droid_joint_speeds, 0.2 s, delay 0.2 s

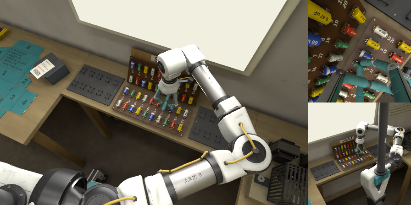R joints 97 61 -87 102 -90 92 50, 524 -270 40, 0 0 -100, -99 16 0, 33, tips 0 53 154, 8 4 200, -6 4 199. Torso joints 245. Base. Camera 95 -335 873, 45 13 -88, 24 -97 -2

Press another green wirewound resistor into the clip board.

[-0.09, 0.00, -0.08, -0.01, -0.07, -0.13, -0.01, 0.82, 0.000, 0.000, 0.000, 0.000, 0.000, 0.000, 0.000, 0.000, 0.000, 0.006, 0.000, 0.000, 0.00]
